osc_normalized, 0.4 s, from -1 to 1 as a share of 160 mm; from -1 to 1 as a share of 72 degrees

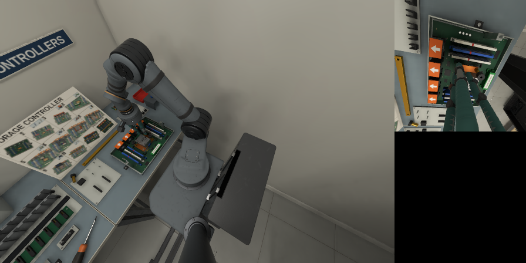R 461 -82 67, 0 0 -100, -57 -82 0, 30. Base. Camera -28 110 752, 25 -44 -86, -87 -49 0

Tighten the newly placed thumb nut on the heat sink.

[0.000, 0.001, 0.000, 0.000, -0.002, 0.656, 0.54, 0.000, 0.000, 0.000]
